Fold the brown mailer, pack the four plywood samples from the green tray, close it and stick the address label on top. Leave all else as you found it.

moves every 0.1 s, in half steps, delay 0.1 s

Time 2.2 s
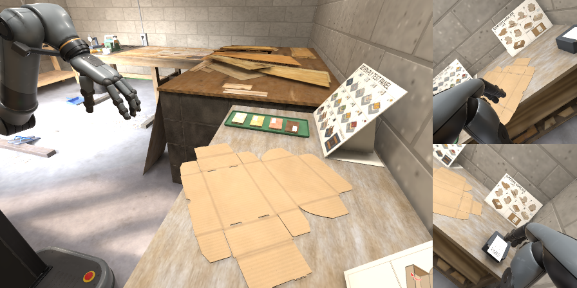C532 R419540284499600500597501476096t517487622i529606624m506607625r482607621e343563290 L432553378500600500403500524096t517513622i529394623m506393625r482393621e347566396

hold
B500500503
B500500510
B500500520
L499500502 B500500531
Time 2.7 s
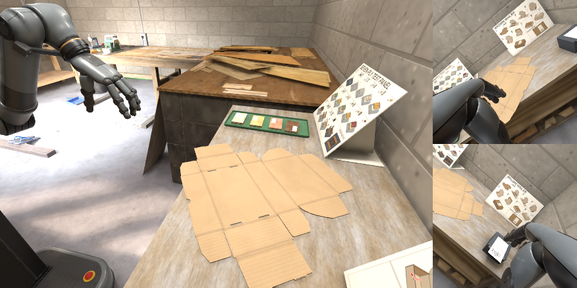C532 R420540286499600500597501478096t517487622i529606624m506607625r482607621e344563291 L431553380500600500403500523096t517513622i529394623m506393625r482393621e346566397

R501500503 B500500541
B500500549
L499500502 B500500556
R499498502 L499500502 B500500562
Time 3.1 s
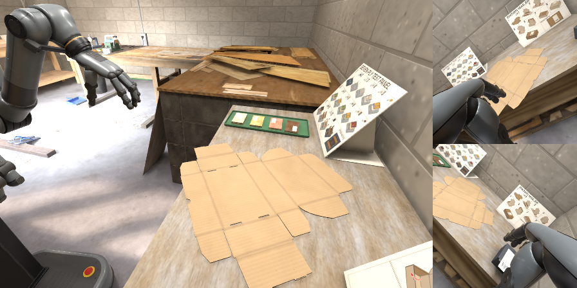C532 R427540300499600500600501490096t517487622i529606624m506607625r482607621e351563294 L426553395500600500400500510096t517513622i529394623m506393625r482393621e341566400

B500500568
R499500502 L499500502 B500500572
B500500576
R499500502 B500500579
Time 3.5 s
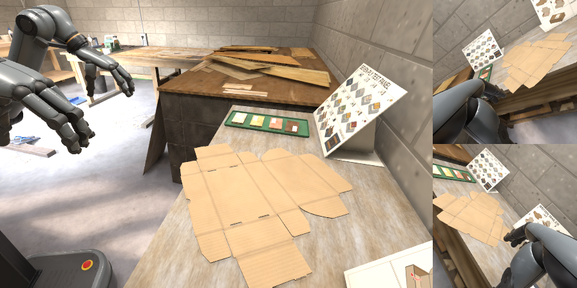C532 R435540322499600500600501509096t517487622i529606624m506607625r482607621e362562303 L417553415500600500400500491096t517513622i529394623m506393625r482393621e330566404

B500500580
B500500580
B500500578
B500500575
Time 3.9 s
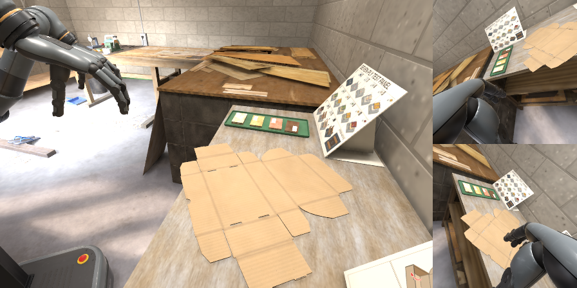C532 R438540355499600500594501535096t517487622i529606624m506607625r482607621e372562315 L396554440500600500406500465096t517513622i529394623m506393625r482393621e317566406

B500500571
B500500566
B500500560
R501500498 B500500552
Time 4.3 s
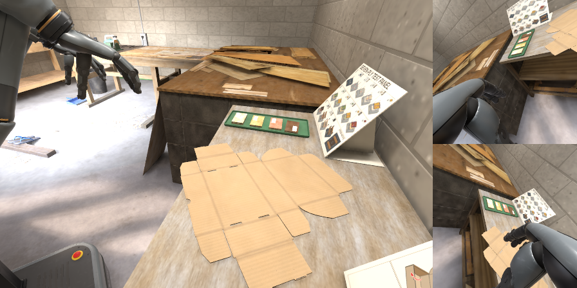C532 R435540381499600499584501554096t517487622i529606624m506607625r482607621e379562329 L375554455500600500416500446096t517513622i529394623m506393625r482393621e305566405

B500500543
B500500534
B500500525
R501500498 L503500499 B500500516
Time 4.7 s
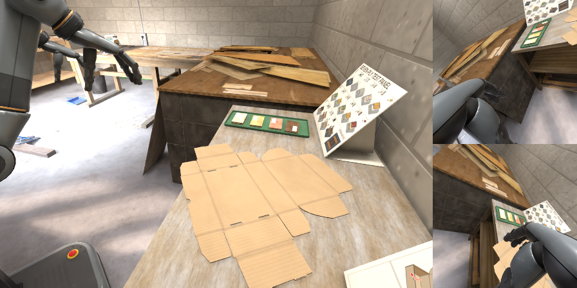C532 R430540396500600499577501564096t517487622i529606624m506607625r482607621e381562338 L362554461500600500423500436096t517513622i529394623m506393625r482393621e298566403

R502500496
L503498499 B506500501
B516500499
B526500499
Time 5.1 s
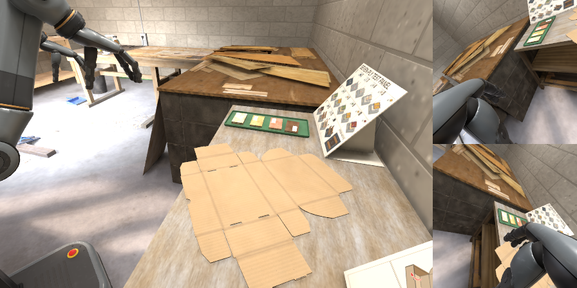C532 R430539398500600500575500566096t517487622i529606624m506607625r482607621e382563340 L361553463500600500425500434096t517513622i529394623m506393625r482393621e297566404

B536500500
B546500501
B553500501
B559500501
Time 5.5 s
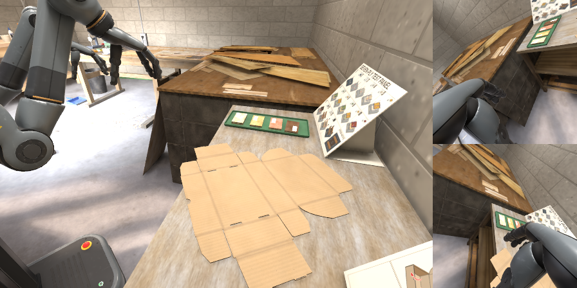C532 R443540410500600500575500566096t517487622i529606624m506607625r482607621e394563350 L374553475500600500425500434096t517513622i529394623m506393625r482393621e308566414

B563500501
L502502501 B565500501
B565500501
B563500501
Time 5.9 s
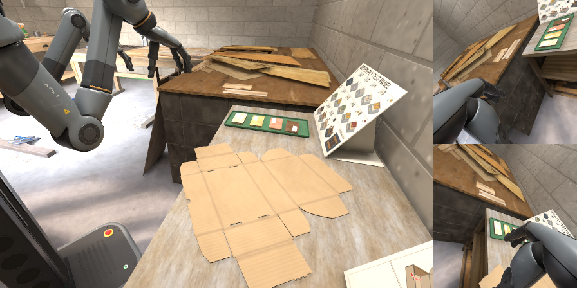C532 R465540429500600499575501566096t517487622i529606624m506607625r482607621e414563368 L395553493500600500425500434096t517513622i529394623m506393625r482393621e329566432

B559500501
B554500501
B548500501
B539500501
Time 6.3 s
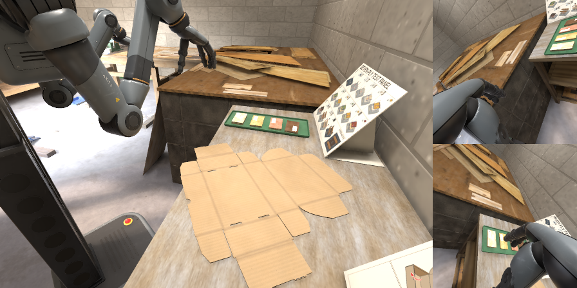C532 R484540447499600499575501566096t517487622i529606624m506607625r482607621e434563386 L414554511499600500425499434096t517513622i529394623m506393625r482393621e349566449

B530500501
B519500500
hold
B501500495
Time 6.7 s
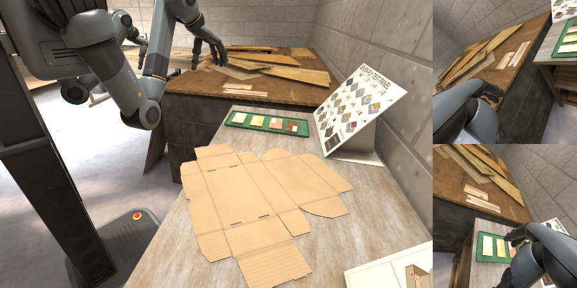C532 R493540455499600499575501566096t517487622i529606623m506607625r482607621e444563395 L423554519499600500425499434096t517513622i529394623m506393625r482393621e359566458

B499500487
B500500477
B500500467
R504502500 B500500458
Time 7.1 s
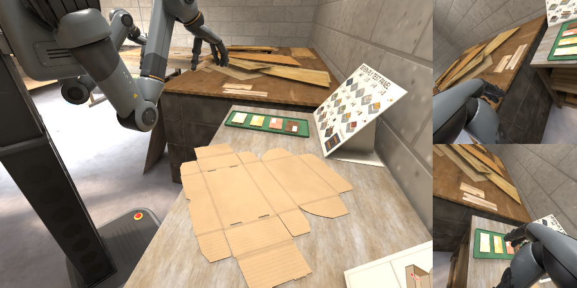C532 R494540449500600499578501563096t517487622i529606623m506607625r482607621e444563393 L427553516500600500422500437096t517513622i529394623m506393625r482393621e361566459

L503500499 B500500450
L500498496 B500500443
R499498497 B500500437
B500500431
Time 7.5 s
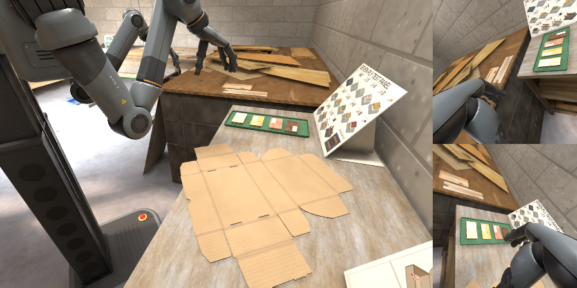C532 R499540430499600500587501550096t517487622i529606623m506607625r482607621e441563384 L444553506500600500413500450096t517513622i529394623m506393625r482393621e369566461

L502500501 B500500427
R501500498 B500500424
B500500421
B500500419
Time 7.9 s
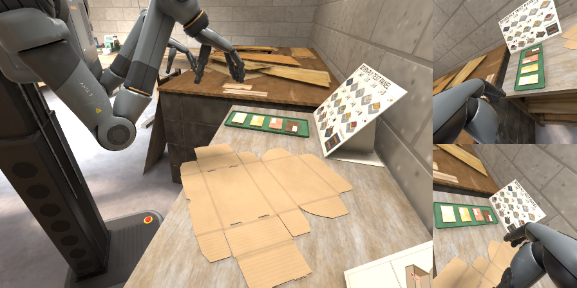C532 R501540402499600500596501529096t517487622i529606623m506607625r482607621e435563370 L465554489500600500404500471096t517513622i529394623m506393625r482393621e381566462

B500500419
B500500421
B500500424
B500500428
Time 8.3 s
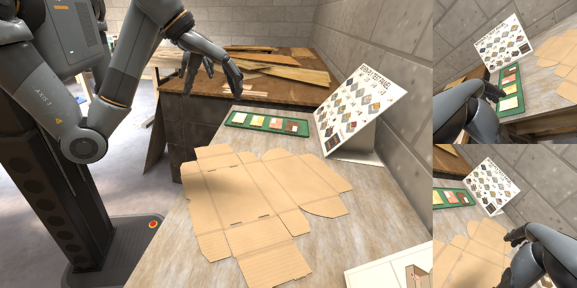C532 R496540372499600500600501505096t517487622i529606623m506607625r482607621e424563358 L482553466500600500400500495096t517513622i529394623m506393625r482393621e394566460

B500500433
B500500439
B500500446
B500500453
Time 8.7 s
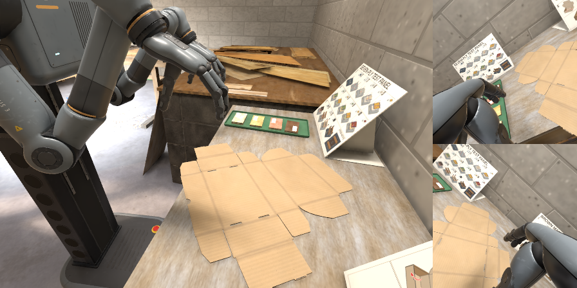C532 R487540349499600500599501485096t517487622i529606623m506607625r482607621e413563349 L492553444500600500401500515096t517513622i529394623m506393625r482393621e405566455

R501500503 L499500502 B500500462
B500500471
B500500480
B500500489
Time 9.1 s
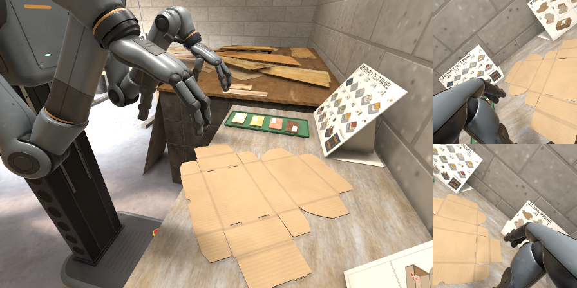C532 R480540338499600500597501474096t517487622i529606623m506607625r482607621e406563346 L495553431500600500403500526096t517513622i529394623m506393625r482393621e410566452

R501500503 L499500502
hold
hold
hold
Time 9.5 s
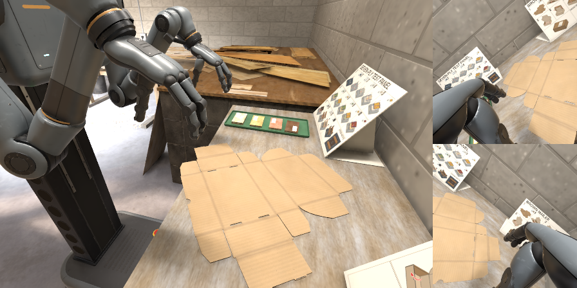C532 R480540337499600500596501473096t517487622i529606623m506607625r482607621e404563345 L495553430500600500404500527096t517513622i529394623m506393625r482393621e411566451

L500500500
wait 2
R532528490498490504500e497498460 L510528491500488504500e498502521
R567554480500482506500e498492421 L520554484501476509500e500502541
R578566474501480507500e502484412 L524564480500470511500e506500544
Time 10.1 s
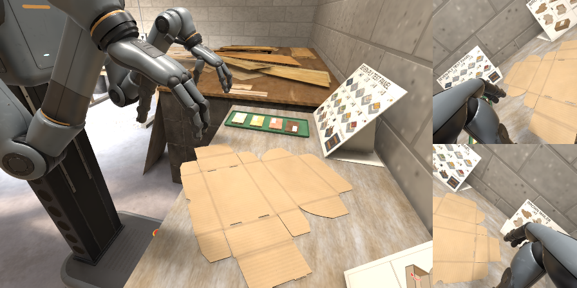C532 R481541337499600500597501474096t517487622i529606623m506607625r482607621e404562342 L496554430500600500403500526096t517513622i529394623m506393625r482393621e411566453

R578566474501480507500e510482439 L524566478500470511500e512498540
R575564475500478506500 L523564481500472511500e520498536
R575562477500478506500 L522564483498472510500e526496532
R576564478500480506500 L522564483498470510500e528496527
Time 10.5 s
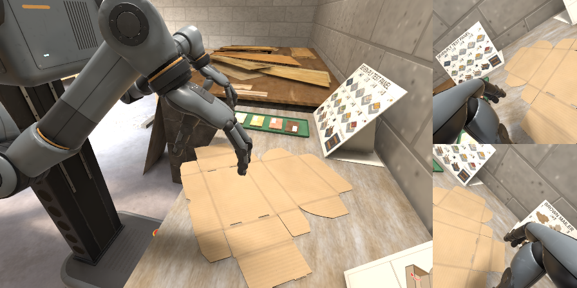C532 R499556331492600499599508492096t517487622i529606623m506607625r482607621e407559328 L501570425490599500401490501096t517513622i529394623m506393625r482393621e414566462

R578564474500480504500 L523564481498470510500e532494522
R576566473500480504500 L523564481500472511500e536492517
R576564473500478506500 L520560482500474511500e531496504
R577564476500478506500 L511536489500482506500
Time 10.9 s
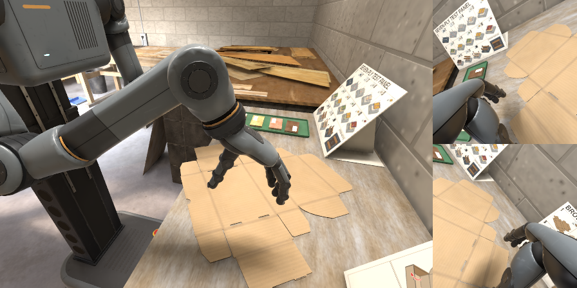C532 R516571325486599498599514507096t517487622i529606623m506607625r482607621e416553325 L506585421482598496404482479096t517513622i529394623m506393625r482393621e421565467

R577564476500480504500 L503510497
R575562477500480504500
R569558479500480504500
R545536486499488502500e550448504
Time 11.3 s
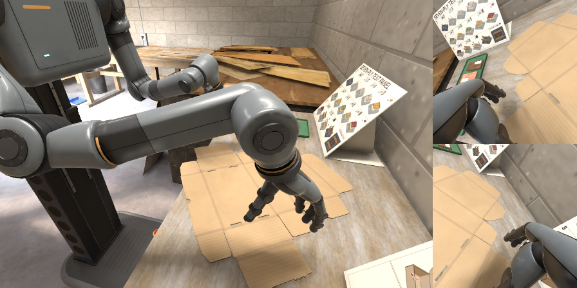C532 R532585320481598496595520523096t517487622i529606623m506607625r482607621e431542324 L507590420480598494407479471096t517513622i529394623m506393625r482393621e424565466

R516512494
hold
hold
hold
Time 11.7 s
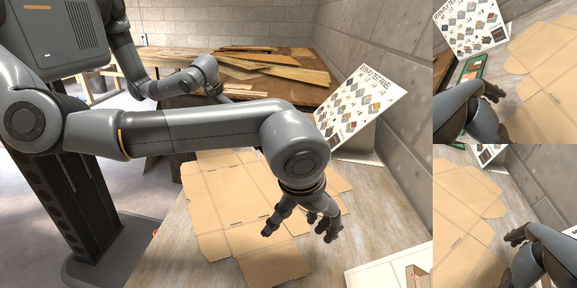C532 R538590318479598494593522528096t517487622i529606623m506607625r482607621e438535324 L507590420480598494407479471096t517513622i529394623m506393625r482393621e424565466

hold
R502502501
R502500501 L502500501
L500500500
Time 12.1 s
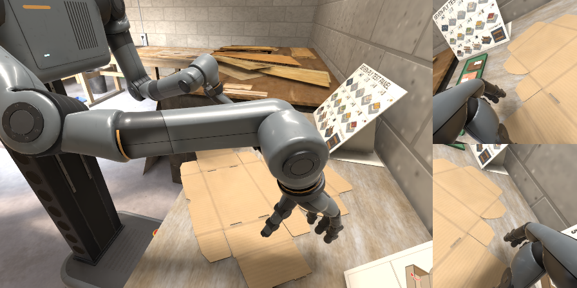C532 R538590318480598494594521528096t517487622i529606623m506607625r482607621e438535324 L507590420480598494407479471096t517513622i529394623m506393625r482393621e424565466

hold
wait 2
Rm500495500r500499500
Rm500471496r502482501
Rm500446478r504452490
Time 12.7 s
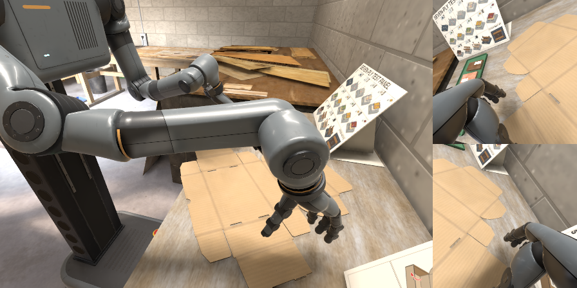C532 R538590318480598494594521528096t517487622i529606623m506606625r482607621e438535324 L507590420480598494407479471096t517513622i529394623m506393625r482393621e424565466

R500500500i500499500m500446461r505437462
Rm500466455r503454450
Rm500487470r501480460
Rr500497479
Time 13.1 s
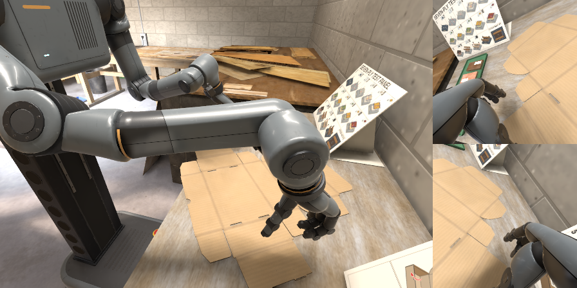C532 R538590318480598494594521528074t517487622i529605624m506550597r487549600e438535324 L507590420480598494407479471096t517513622i529394623m506393625r482393621e424565466

Rm500499496r500499491
R500502500 L500502500
R500524500 L502522501
R500548500 L503548499
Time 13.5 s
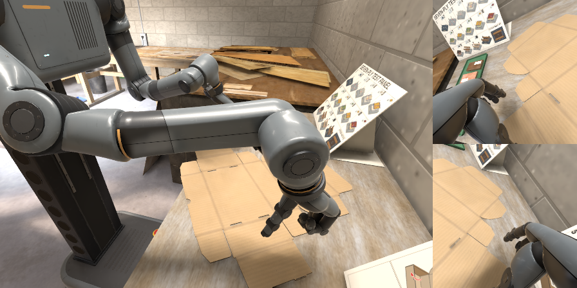C532 R538590318480598494594521528071t517487622i529605624m506544575r487540567e438535324 L507590420480598494407479471096t517513622i529394623m506393625r482393621e424565466

R500558500 L503560499
R501556503 L503558499
R499544502 L500544500
R496530498 L496530498
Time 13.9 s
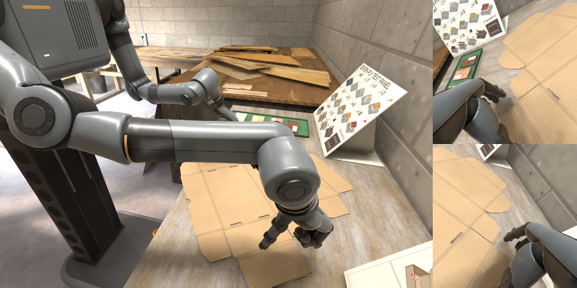C532 R538601318480598494594521528071t517487622i529605624m506544575r487540567e440534327 L508601420479598494407479472096t517513622i529394623m506393625r482393621e421565466

R496522498 L494524498
R494522498 L494522498
R496514498 L496514500
hold
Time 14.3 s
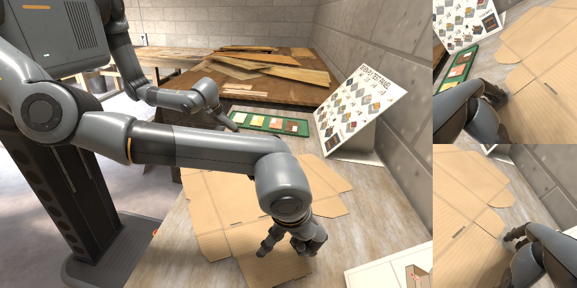C532 R537607318480598494594521528071t517487622i529605624m506544575r487540567e441534329 L507607419480598494406479471096t517513622i529394623m506393624r482393621e420565466

hold
L500506500
R502502501
R502504501 Lm500500501
R502508501
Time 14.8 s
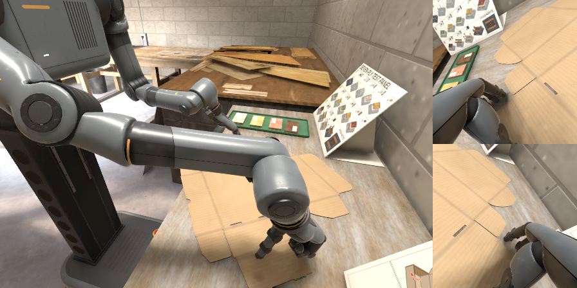C532 R537608318480598494594521528071t517487622i529605623m506544575r487540567e441534329 L507607419481598495406480471096t517513622i529394623m506393624r482393621e419565467

hold
hold
R498508499i500501499 L498506499
R483506495i500500499 L484506496
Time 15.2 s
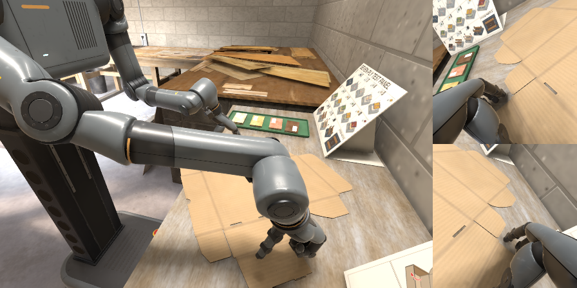C532 R537608318481598495594520528070t517487622i529604624m506544575r487540567e441533329 L507607419481598495406480471096t517513622i529394623m506393624r482393621e419565467

R463504489i500499500 L471506492498502504500
R440504493498508504500i499495502 L475504498498510504500m500504501
R420504499499520502500i499493503 L490504509498520504500m500506502
R412506503499524502500i499491503 L502504516498524504500m500506502
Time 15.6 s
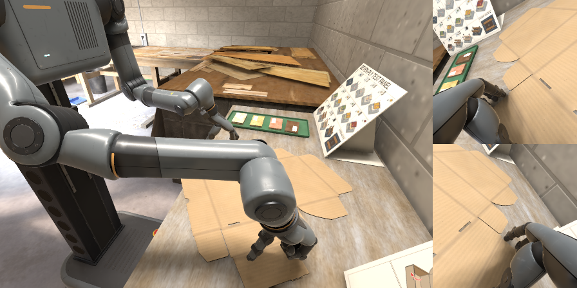C532 R530608317481598495595520526071t517487622i529606623m506544575r487540567e431543325 L503607419481598495405481475096t517513622i529394623m506389624r482393621e416565468

R412506503498526504500i499491502 L505506519498524504500m500505501
R412506503500526504500i499491502 L507506520501524503500m500504501
R412508503500524504500 L507506520501526503500m500501500
R417508507500522504500i499494501 L503506514499522502500
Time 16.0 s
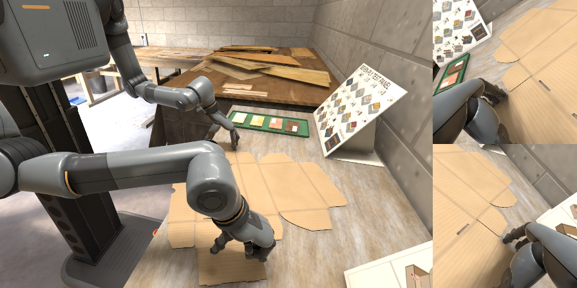C532 R512608318481598499598519507068t517487622i528599625m506544575r487540567e409557324 L504607422480598499402480493096t517513622i529394623m506396625r482393621e417564474

R422508511500520504500i499494501 L500504506499520502500m500497500
R426508511500520506500 L498504504500518504500m500495500
R428508511500520506500 L499504502500518504500
R426508511500518504500i499495501 L500504500501520503500m500494499
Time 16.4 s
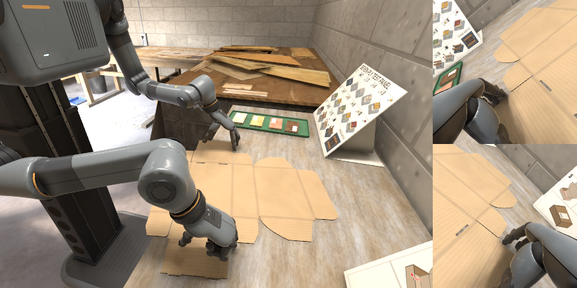C532 R495608320481598502598519491066t517487622i528596626m506544575r487540567e392563328 L504607424480598502402480508096t517513622i529394623m506397625r482393621e418563478

R424508510500518504500 L498506499499520502500m500494499
R425508508500518506500i499495501 L499504497499520502500m500494499
R429506509500518506500 L496504498499520502500m500495499
R442508510500512504500i499495501 L488504502
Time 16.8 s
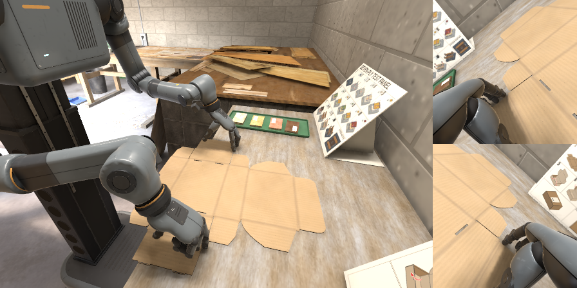C532 R479608322482598504596519478066t517487622i528596626m506544575r487540567e377565333 L504607424481598505404480522096t517513622i529394623m506393624r482393621e418561482

R459508509 L477504508
R476508505 L480502507m500500501
L490502502m500503501
Lm500504501
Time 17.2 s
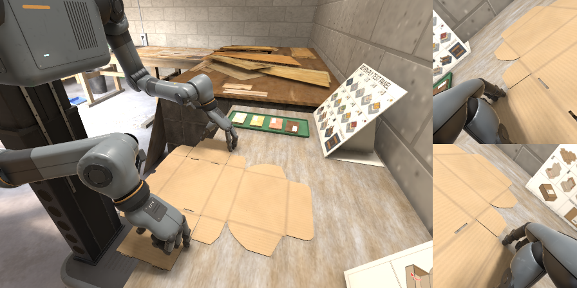C532 R471608324482598505594518472066t517487622i528596626m506544575r487540567e368565337 L501607425481598505406481527096t517513622i529393623m506388623r482393621e416561484

Lm500505501
Lm500505502
R496508500i500496501 Lm500506502
Ri500497501 Lm500506502
Lm500507501
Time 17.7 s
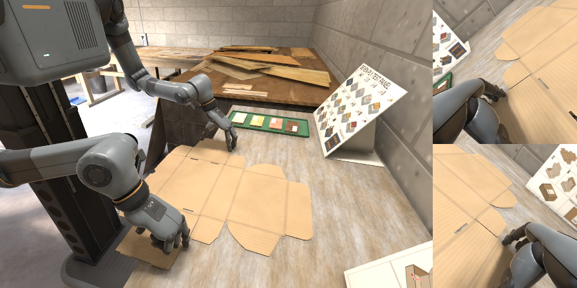C532 R471608324482598505594519473066t517487622i528595626m506544575r487540567e368565337 L501607425481598505406481527096t517513622i529394623m506390624r482393621e416561484

Ri500497500 Lm500506501
Ri500498500
Ri500499500
R494492500501502507500t500504501i500502500 L499490497501504503500
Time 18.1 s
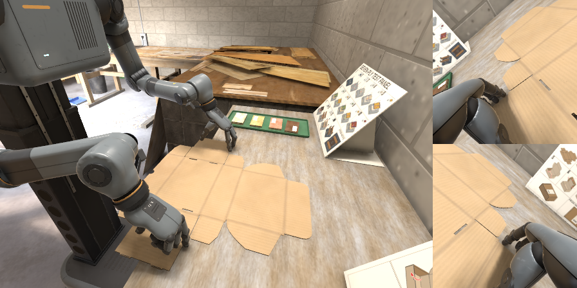C532 R471608324482598505594519472066t517487622i528596626m506544575r487540567e368565337 L501607425481598505406481527096t517513622i529394623m506393625r482393621e416561484

R489458495503508514500t500510502i500504500 L501464487499510497500
R506440492503510514500t500511501i500504499 L495452465497510492500m500499500
R541462495t500514501i500503499 L473474435498506490500m500497499
R568484498502500505500t500512500i500503499 L457498411498502490500
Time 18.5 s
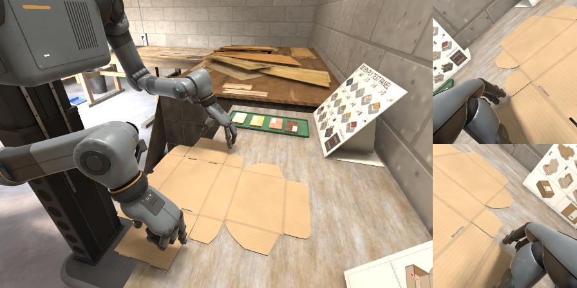C532 R470600323476597508591525469059t517495624i528599626m506544575r487540567e372565336 L500601422484599505407483532096t517513622i529394623m506396625r482393621e417561484

R579492498t500512500 L454506401496500490500
R580492501501500503500t500512500e577486465 L454508401496500490500m500499500
R578492500t500506500i500495501m500500499r500500499e574480462 L454506403496500488500
R575492497499500502500t500501500i500502499m500500501r500501500e574480479 L452506402496500488500
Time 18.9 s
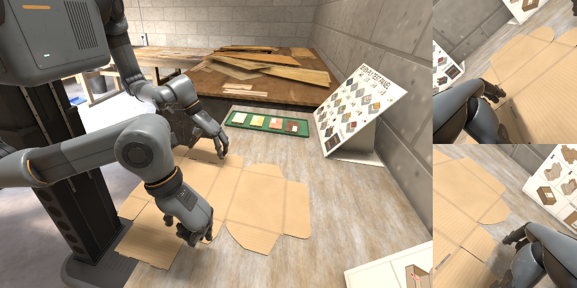C532 R486598323473596509591529469045t517510624i528599626m506544575r487540567e390564331 L491602401492600503406492533096t517513622i529394623m506393625r482393621e413564475

R576492499501500503500t500502500i500497499m500500501r500501500e575478492 L452506402496500490500
R578492500i500497498r500500501 L458514409495500491500e517504468
R576492499t500502500 L469532424e546500484
R575492501500500500500i500493499m500500499 L482542449e543498490
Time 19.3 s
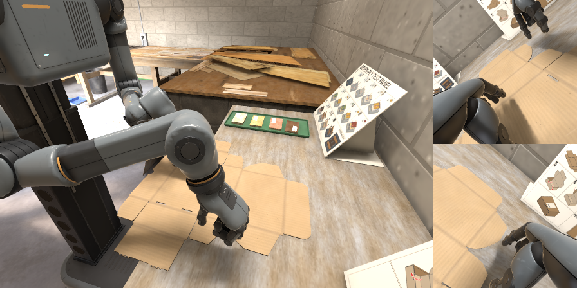C532 R503596322471595510590531469039t517513624i528593626m506544576r487541567e407559328 L480603379501600500406501533096t517513622i529394623m506393625r482393621e413566465

R577492502501500503500t500501500i499490500 L492536477e522498494
R577492502i499489500e574450489 L497522497497500497500
R578492500500500500500t500504500i500494500r500500499e572444489 L497508501496500490500
R564498496t501519497i499483498m500500497r500500497 L497506503495500487500
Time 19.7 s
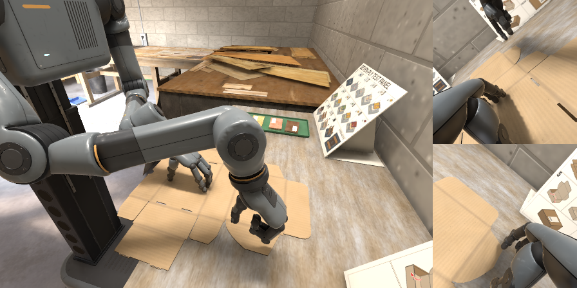C532 R520594323468594511589533469032t517514624i527582625m506544575r487540567e424549328 L478610372503600499406503533096t517513622i529394623m506393625r482393621e418565464

R541512500t499500500i500497500m500500501r500500499 L496506505494500484500
R520522504t500505499i499490499m500500499 L496504505494500482500
R514524504t499490501i500506501m500500502e512488498 L496504505496500483500
R505526504r500500501e502494490 L496506505496500488500
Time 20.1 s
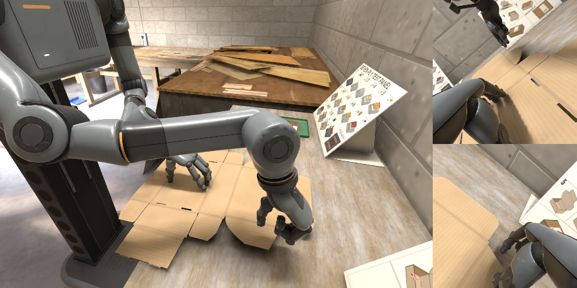C532 R530596323468594511589534469021t517521623i526573625m506544574r487540566e434542329 L478610372515599495407516533096t516514622i529394623m506393625r482393621e416565467

R484530508e480516490
R464522513i500502500 L499506502499500497500t501499500
R460498514
R463470511 L501506503501500503500
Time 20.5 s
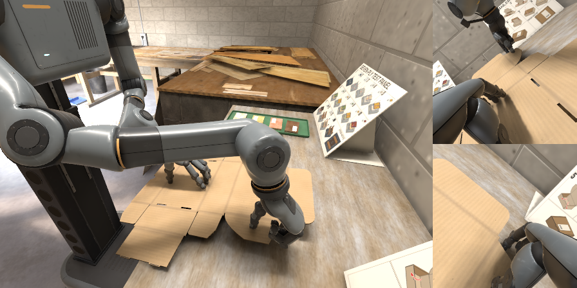C532 R528602325469594510589533469028t516516624i526577625m506544575r487540567e430544327 L477610373520598493408521532096t517514622i529394623m506393625r482393621e415565469

R470446509499500497500 L504506502504500510500m500501500
R472432510498500495500 L506506500506500516500t501498501
R467428512 L506508500506500518500
R459430515i500497499 L504508502505500519500
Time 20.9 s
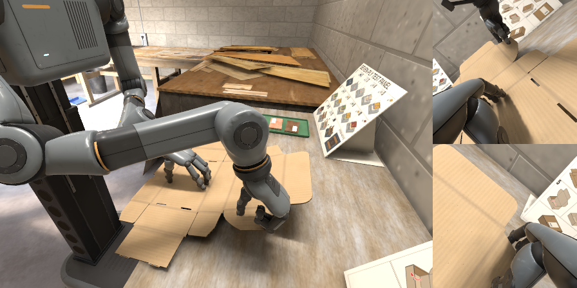C532 R520591327472596509590530468030t516515624i526579625m506544575r487540567e423549324 L478610372515599495407516533096t517514621i529394623m506393624r482393621e416565467

R451436519 L504508502507500520500m500501501
R444440520 L504508500506500518500t501498501m500502501
R436442523i500498500
R429446525 L499508502502500505500m500502501
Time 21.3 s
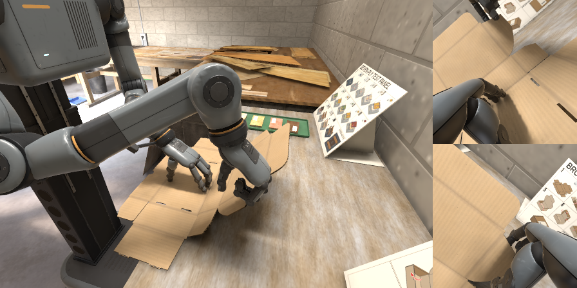C532 R509577331473596509590529468029t516515624i526578624m506544575r487540567e416553323 L478610372503600499406503533096t517513622i529394623m506392624r482393621e418566464

R426454526
R426464526
R431474525 Lt501498500
R462488514i500497500
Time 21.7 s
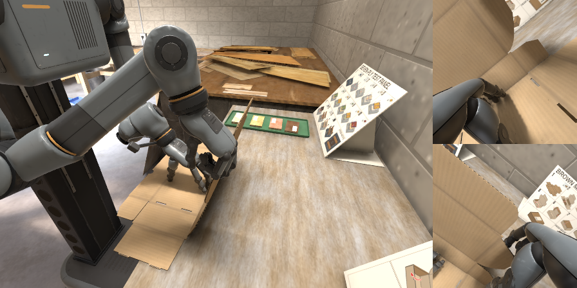C532 R493566336473596509590529468029t516515624i526578625m506544575r487540567e408557324 L478610372502600500406502533096t517513622i529394623m506392624r482393621e418566463

R518506492 Lm500503501
R563522479 L501508503
R578532474 Lt501498501
R575540475i500498500 Lt501498501
